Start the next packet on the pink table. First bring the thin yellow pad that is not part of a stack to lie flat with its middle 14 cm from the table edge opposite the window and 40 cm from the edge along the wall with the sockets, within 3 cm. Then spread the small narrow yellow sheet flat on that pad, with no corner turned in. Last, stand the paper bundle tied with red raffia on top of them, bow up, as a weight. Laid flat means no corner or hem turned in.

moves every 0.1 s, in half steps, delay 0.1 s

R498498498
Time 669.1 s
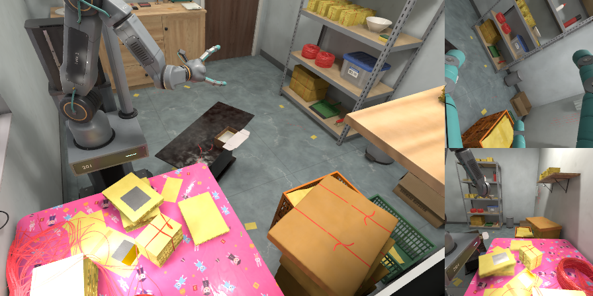C543 R497618500563517576574457448142t500418647i571541647m429541647e408546453

Rt500498499i502501499m498501499
Rt500490495i509505495m491505495
Rt500481488i518510489m482510489
Rt500475482i521513484m479513484
Rt500482485i517510486m483510486
hold
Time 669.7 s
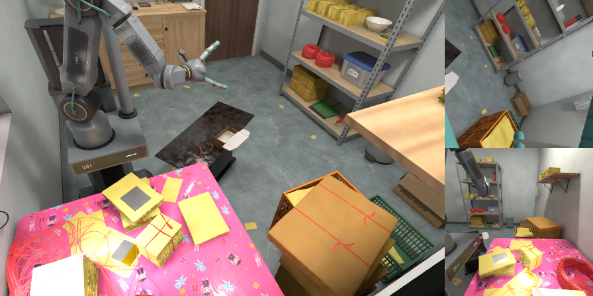C543 R497618500563517576574457448142t500396633i588551635m412551635e408546453

hold
Ri502501498m498501498
Rt500501501i500499500m500499500
R499504488500502504500t500505504i496497503m504497503
R499514472499508510500i495497503m505497503
R498526450498512518500t500501500i499500500m501500500
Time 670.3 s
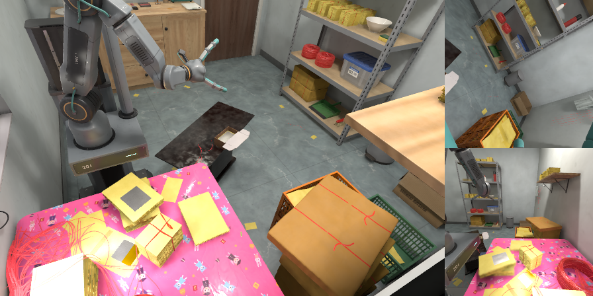C543 R497618499563518575574458448142t500394629i593553631m407553631e408546452

R496536432499518524500t500506504i492496506m508496506
R497542420497522530500t500501501i499499501m501499501
R496548414498524534500t500506504i492495506m508495506
R496548414496526537500t500509505i487492508m513492508
R498548414498528536500t500499500i502502498m498502498
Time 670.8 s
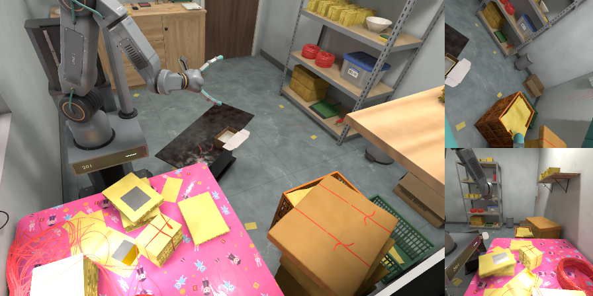C543 R497627485568532566573471438142t500399633i586549636m414549636e406545449

R499546416498530534500
R499546418498530534500
R499546420496530535500
R499544420496530535500
R497544422498532532500i501500499m499500499
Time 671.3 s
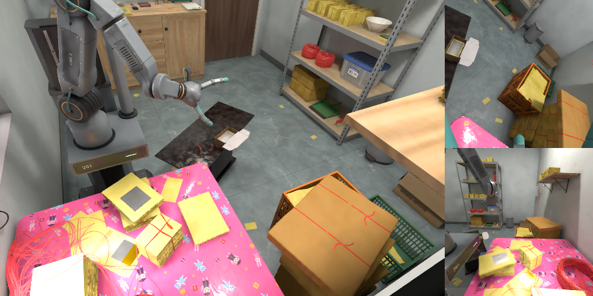C543 R497637467570550552564488425142t500397632i589552633m411552633e405545446

R497542422497534530500
R497542424497534530500
R499542424495534531500
R499542424495536529500
R500544426495538527500
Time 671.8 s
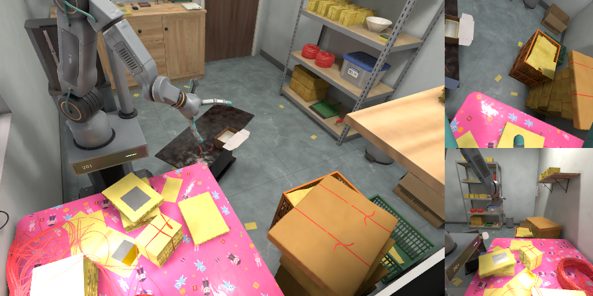C543 R497647451567566535547499412142t500397632i589551633m411551633e406546444

R500542426495538525500
R500544426495538525500
R497542424495540523500
R499544424494540521500
R499544424492542519500
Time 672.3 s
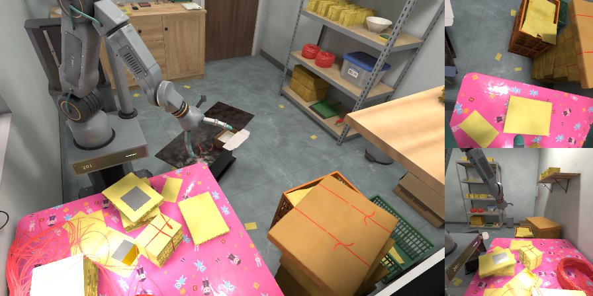C543 R497657435561578515521502402142t500397632i589551633m411551633e410547442

R499546424492542519500
R499546424490542517500
R499546422490542515500
R500542428491538511500
R499534440493532509500
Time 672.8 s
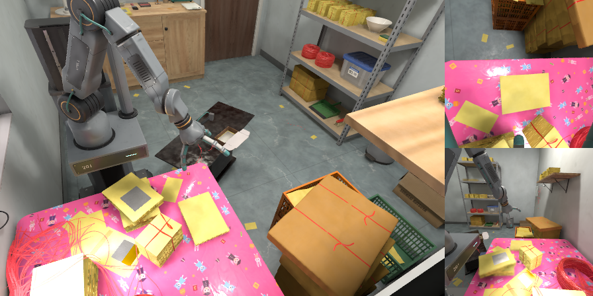C543 R497667419552585494492498400142t500397632i589551633m411551633e417551439

R499526454492524505500
R498518466494518505500
R498524462494520505500
R498538450492526505500
R501556434489534507500
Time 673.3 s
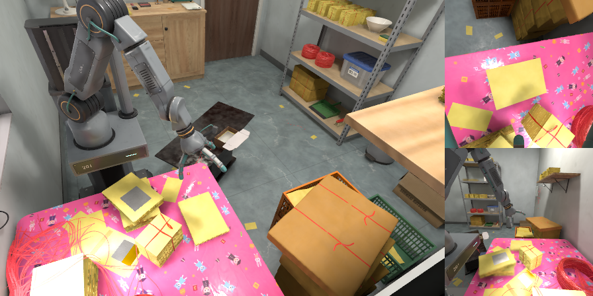C543 R497673409546587482475493403142t500397632i589551633m411551633e423554436

R502574425487540508500
R501588423487542506500
R500600428485540506500
R501612436485534506500
R500620448487530506500
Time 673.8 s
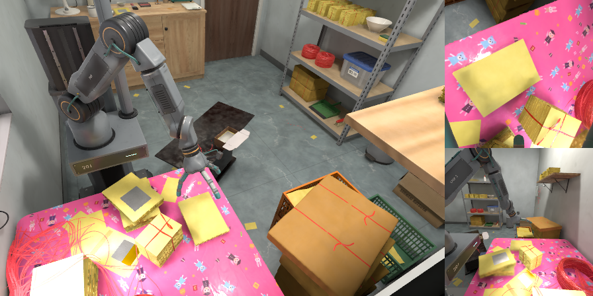C543 R497690394534587463451483415142t500397632i589551633m411551633e437565431

R500620464491522507500
R500612480495514509500
R499596490499506508500
R498576498501502508500
R498552498
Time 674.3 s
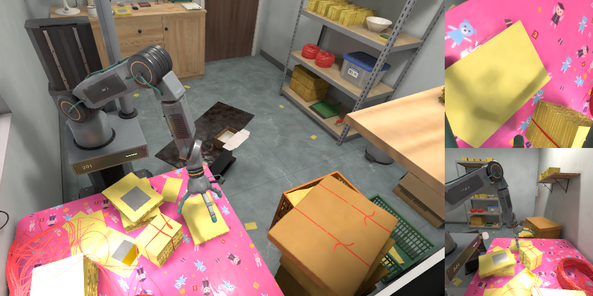C543 R497713387524586455442476422142t500397632i589551633m411551633e453584425

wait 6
R498496500
hold
hold
hold
hold
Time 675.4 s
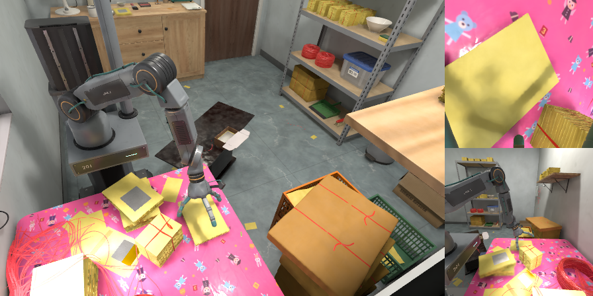C543 R497718387522587456442475422142t500397632i589551633m411551633e456590424

R500502498
R500506498
R502510496
R502512496
R502512496
R500512498
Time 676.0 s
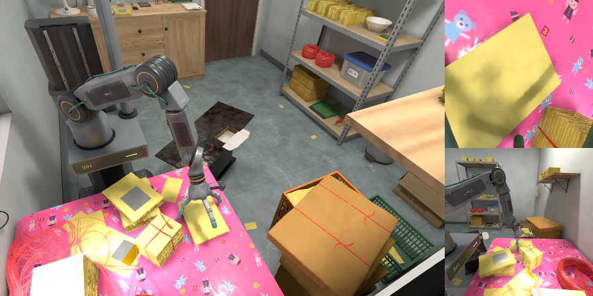C543 R497720387522587456442475422142t500397632i589551633m411551633e457591424

R498512498
R498514500
R498514500
R498514500
R500512500
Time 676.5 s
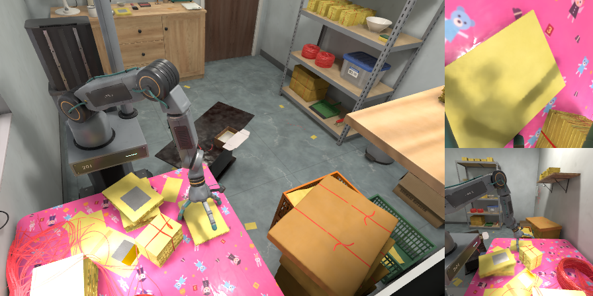C543 R497723386522587456442475422142t500397632i589551633m411551633e458594423

R500512500
R498498500
hold
Rm498499499
hold
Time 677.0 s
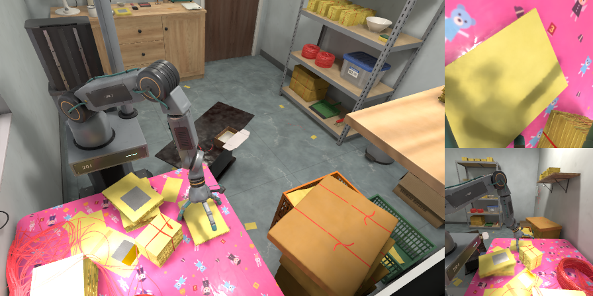C543 R497723387522587456442476422142t500397632i589551633m412552633e458594423

Rm498500499
Rm498500499
R500496498t500511508i491495507m508495507
R500494498t500513510i489494509m511494509
R500490498t500513510m510494508
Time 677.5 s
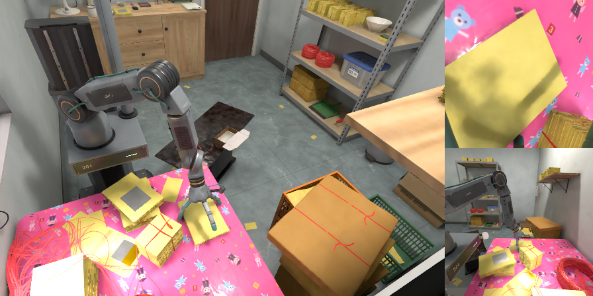C543 R497723387522587456442476422142t500402637i583548638m415550637e458594423

R498492498t500513509i489494508m508495506
R498492500t500507503i497498501
R498494500t500505501i492496503m510494505
Rt500508502i488493504m516490507
Rt500510504i484491506m519488508
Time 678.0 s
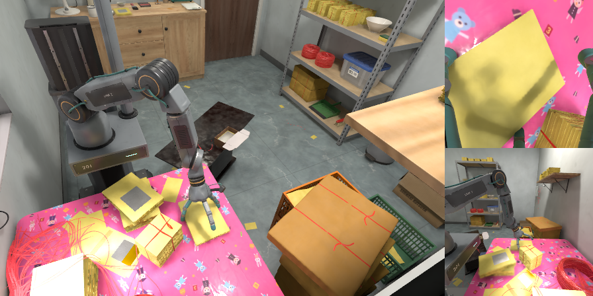C543 R497722386522587456442475422142t500411642i573542644m422546642e457593423

Rt500512504m515489506
Rt500518507i488493505m516485508
Ri492495503m514484507
R503496490t500516506i494496502m513482507
R510496479
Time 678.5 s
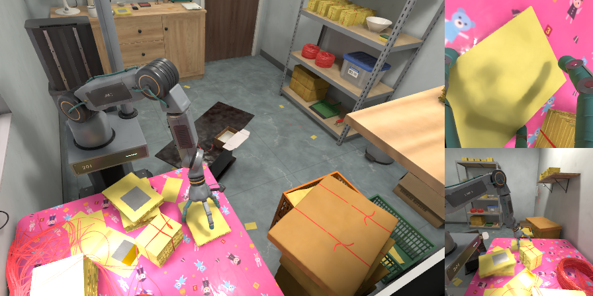C543 R497722386522587456442475422142t500413643i555532651m427548643e457593423

R520498462t501513505i501500500m511481507
R528498448t501510504i507504498m506485505
R537498435t501507503i511506497m504488504
R542498425t501506502i512507496m504491503
R542498425t501505502i510506497m504493503
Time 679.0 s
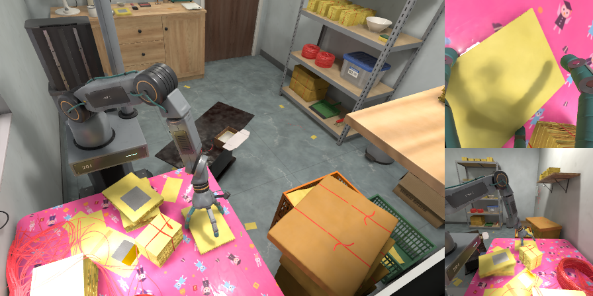C543 R503721377522587456442475422142t500412643i561535650m424546643e457595419

R539498431t501504502i508505497m504494503
R532496444m504495503
R525498457
R517496472t501507503i498499501m506493504
Rt501510504i493496503m511490506
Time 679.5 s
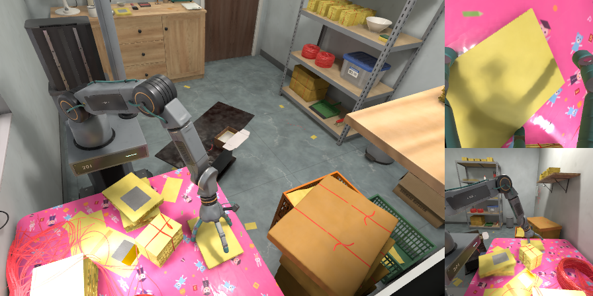C543 R510722365522587456442476422142t500411643i570540646m423546642e457602412

R501498494t501515505i486492504m517486507
Rt501516506i485492504m519484508
Rt501516506i489494503
Rt501516505m515482507
Rt500509503i499499500m510491505
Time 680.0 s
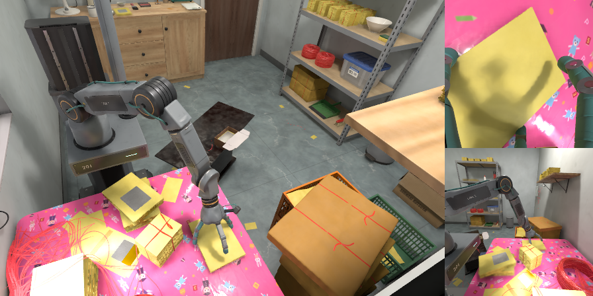C543 R511721364523587456442476422142t500412644i555532651m426547643e457602412

R498496500t500501500i503502499m501498501
R498494500t500498499i505503499m498500499
Rt500496498i507504500m496501498
Rt500493495i514508495m492502494
Rt500484487i525514486m483506487
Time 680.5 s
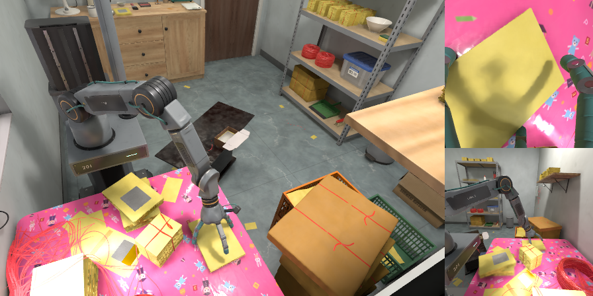C543 R511721364522587456442475422142t500409642i560535651m423549642e457602412

Rt500489491i524513485m488504491
Rt500495496i518510488m494501496
Ri509506493
R498496500t500505505i498499502m503497503
R498478500t500515511i490495508m510493509
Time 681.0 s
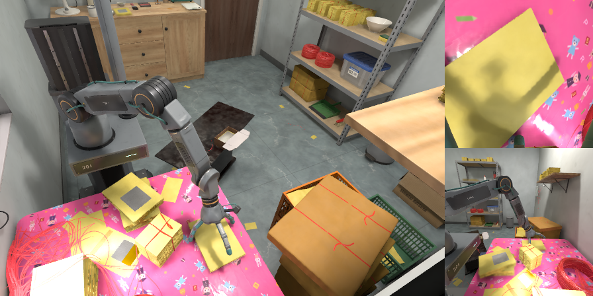C543 R511721364522587456442475422142t500398633i585549636m412552633e457602412

R496454502500500498500i490494508m510494508
R491430509499502494500t500514508i490494507m510494507
R484416518499508490500t500510505i490494505m513493507
R472418535501516490500t500508503i490494503m511494505
R460428553505524489500t500506502i492495502m509495504
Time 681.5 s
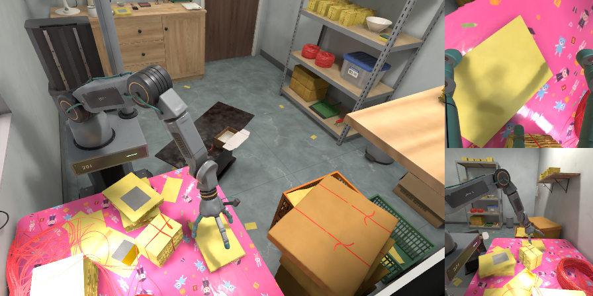C543 R509710365524586455440477424142t500417646i572541645m426543644e454594413

R444448573507530489500t500505501i488493501m509494502
R433466586509534489500t500504500i489494500m512493501
R428480593511538489500t500505499i490494500m511494500
R428488593511540487500t500509500i490494500m510495500
R428494591511542487500t500509500i490494500m510494500
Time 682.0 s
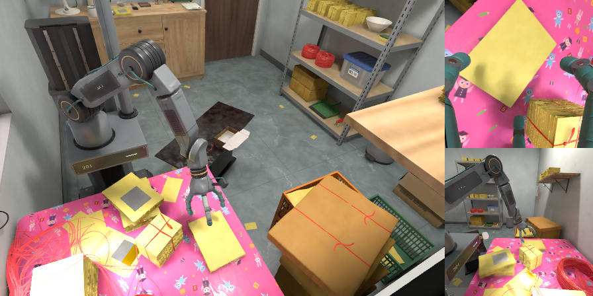C543 R496701383521587454421488440118t500428647i555532647m443533647e448578425

R426496591510542485500t500509500i490494500m510494500
R424496595510540485500t500508500i490494500m510494500
R422496597510540483500t500509500i496498500m510494500
R420502598508538485500t500509500i496498500m504498500
R420510594509536487500t500509500i496498500m504498500
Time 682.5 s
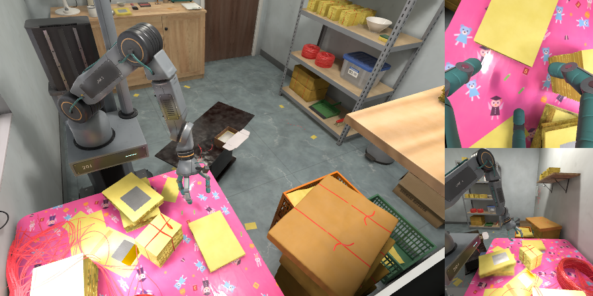C543 R481701402518587455407501464090t500442647i544525647m457525647e445571437

R422526579509530493500t500510500m503498500
R431544562508528497500t500510500
R440564539506524503500t500503500i493496499m508495499
R452574520505520508500t500501500i499500500m501499500
R464572506503514510500t500502500
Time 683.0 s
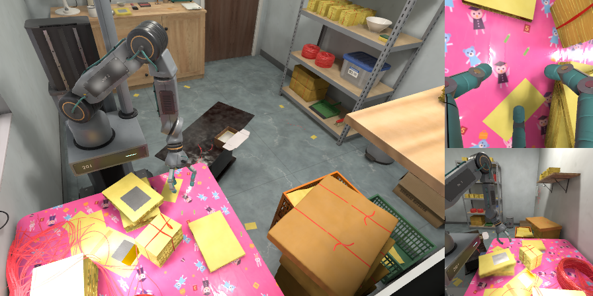C543 R468710415511589456402504483074t500452647i537522646m463522646e451576444

R473562497503508510500
R483540496
R491520495i501500500
R496506498
hold
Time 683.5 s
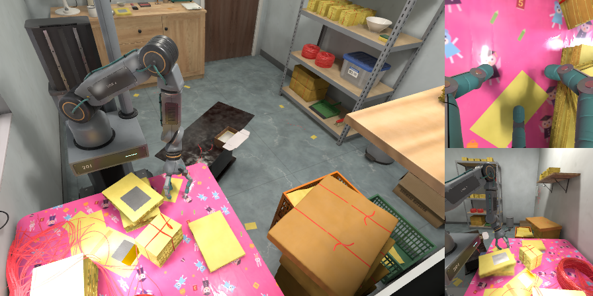C543 R464719414506590457401500486075t500454647i539523647m460523647e456584442

hold
R498508500
R496518500
R496522500
R498520498
hold
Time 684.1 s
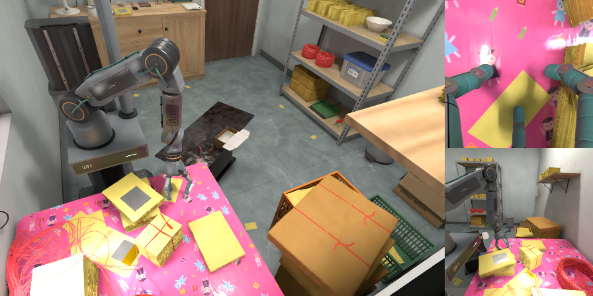C543 R464721415505590457401500486075t500454647i539523647m460523647e458586442

hold
hold
hold
R501502510m496501501
R502504522
R504504538m495501501
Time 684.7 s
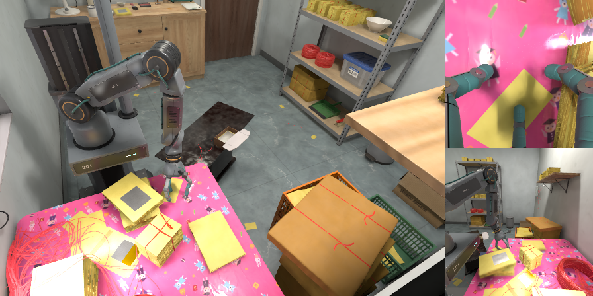C543 R464722415505590457401499486074t500454647i539523647m463522646e458587442

R506502550m493501501
R507502562m491501501
R510502569m489501501
R508502568m488501501
R507502564m487501501
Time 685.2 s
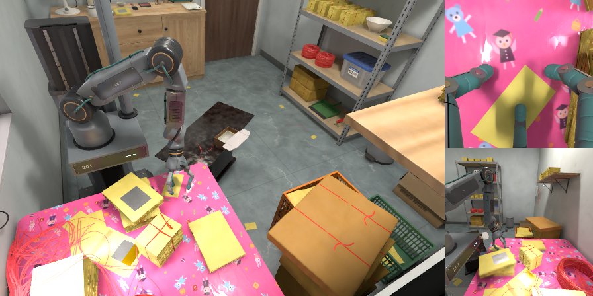C543 R465723425505590457401499486072t500454647i539523647m466523646e459588452

R506502552m486502501
R504502540m485502501
R503498524m484502501
R501496512m484502501
R500492504m484502501
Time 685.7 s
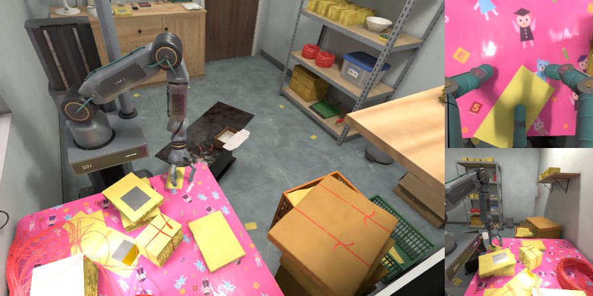C543 R467723435505590457401499486073t500454647i539523647m464523646e459587461

R500488500m485502501
R500480500
R500474500m491502501
R498478500m498501500
Rm509499500
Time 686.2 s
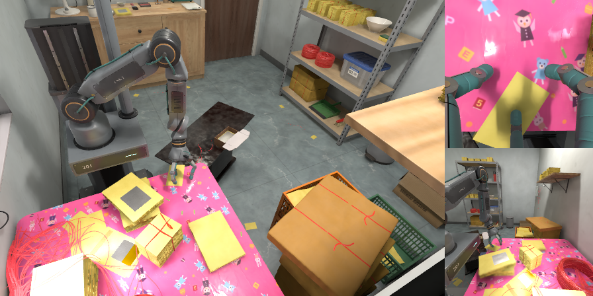C543 R467720435506590457401500486083t500454647i539523647m449524647e457585462

R498494498m511499499
Rm510499500
hold
Rm502499500
hold
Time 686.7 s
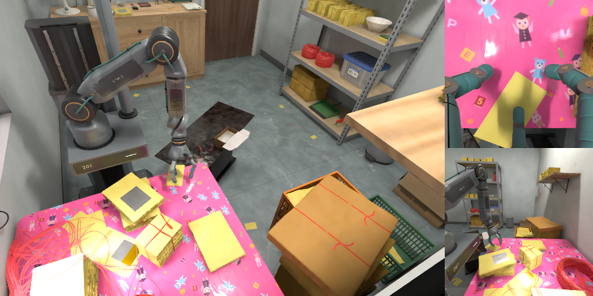C543 R467718435506590457401500486076t500454647i539523647m459524647e456583462

R498498502
R498492516494502499500
R498486534488504499500
R494482555480506498500
R490484570474506499500
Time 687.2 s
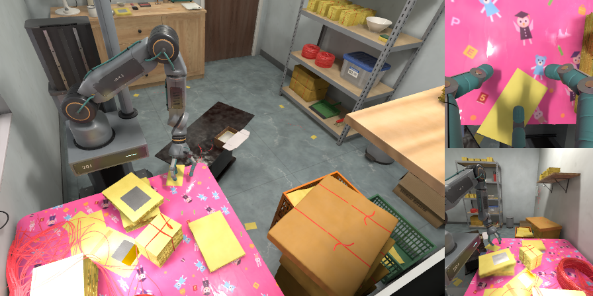C543 R467717438505588453401500488076t500454647i539523647m460523647e456583465

R487486580468508498500
R484488586461510496500
R482492587461510496500
R481494585461510496500
R482504574468510498500
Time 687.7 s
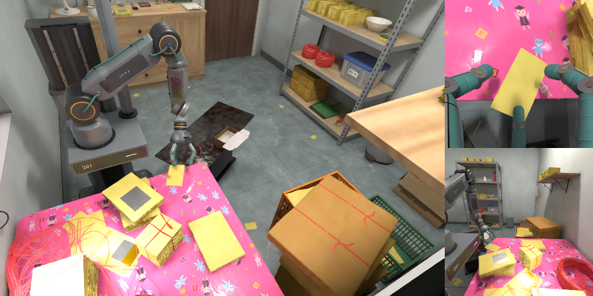C543 R464714454504574433400500494076t500454647i540523647m460523647e452588489

R485514560474508499500
R489534542482506500500
R494550521488504499500
R498556500
R500552484
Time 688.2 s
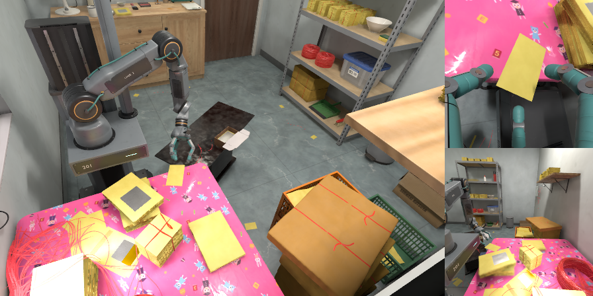C543 R462719464501562422400500499076t500454647i540523647m460523647e450601505

R499536470498500500500
R498520464500500500500
R499508472
hold
hold
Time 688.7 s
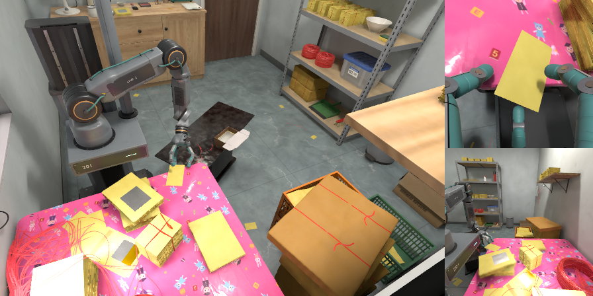C543 R462725459501561421400500499076t500454647i540523647m460523647e454609504

hold
R500498498
hold
hold
R500498496
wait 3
Ri491495500m509495500
Ri494496503m507497503
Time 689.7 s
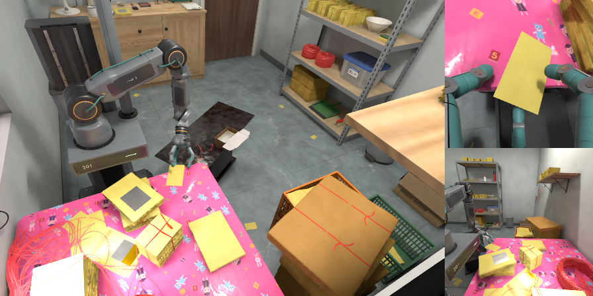C543 R462725459501562421400500499076t500454647i540523647m460523647e454608504

Ri494496503m507497503
Ri494496502m507497502
Ri493496502m507496502
Ri492496501m508495501
Ri492496501m508495501
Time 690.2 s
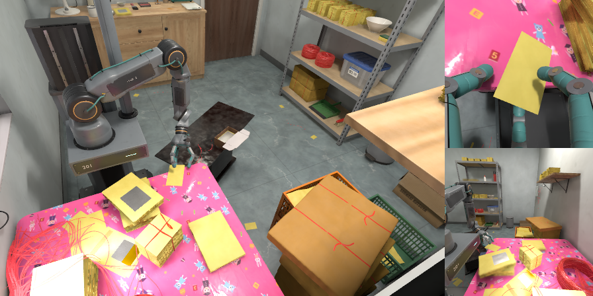C543 R462725459501562421400500499060t500454647i529517650m471517650e454608504

Ri490494499m510494499
Ri490494499m511494499
Ri489494498m511493498
Ri489494498m511493497
Ri490494497m510494497
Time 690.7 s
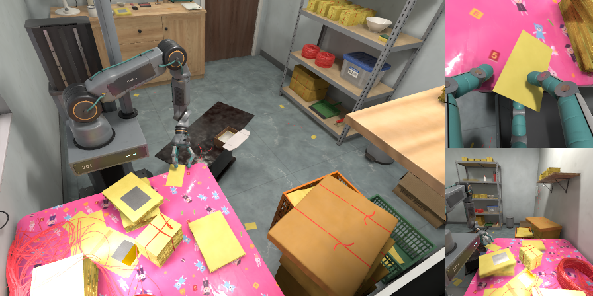C543 R462725459501562421400500499041t500454647i517510650m483510650e454608504

hold
hold
hold
hold
R501478490
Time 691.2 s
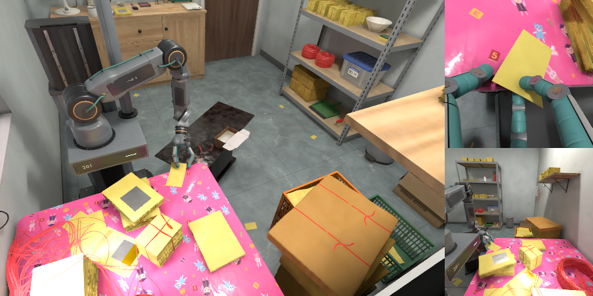C543 R462725459501562421400500499027t500454647i508504647m492504647e454608504

R500456480
R500426468
R499408458
R500390450500498500500
R502380443
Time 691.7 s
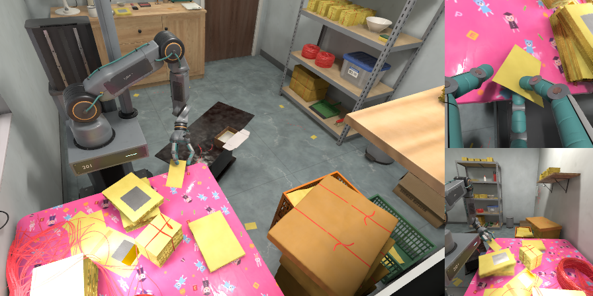C543 R462714454501562421400500499027t500454647i508504647m492504647e453599499

R507382435498492500500
R514390428498488500500
R527412414498482500500
R542434405498480500500
R556460393498476500500
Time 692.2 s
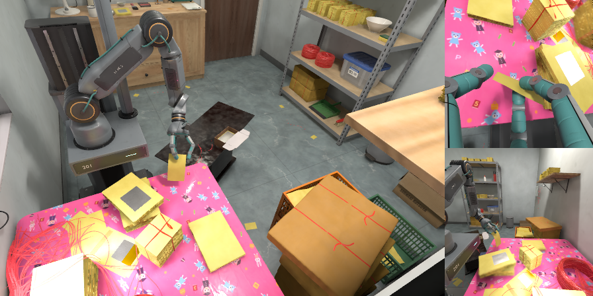C543 R465692440507562422400500491027t500454647i508504647m492504647e446578484

R566480386500474500500
R571492383500472498500
R573498381500472498500
R573498381500472498500
R575500381500472500500
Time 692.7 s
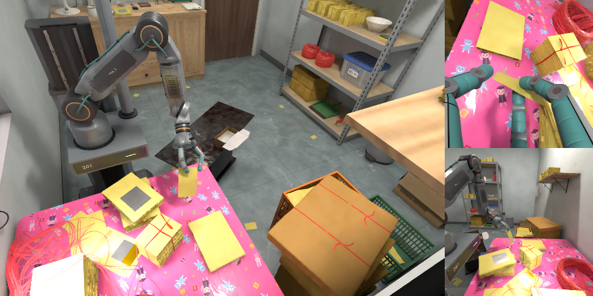C543 R481688414522562425404500472026t500454647i508504647m492504647e448573460

R575500381500474500500
R575500381500474498500
R575500383500476498500
R575498383500480498500
R575500383
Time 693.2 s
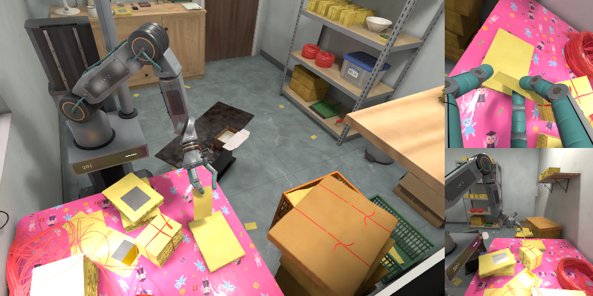C543 R495688393534562429410500457026t500454647i508504647m492504647e449575443

R577500383500492498500
R574500387
R570500393
R560504409
R550512426
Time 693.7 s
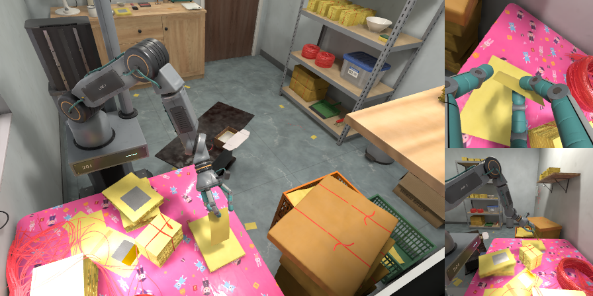C543 R511689369537562430412500453026t500454647i508504647m492504647e450581427

R532526458
R513540487
R492554521
R477564547
R467576564500500500500
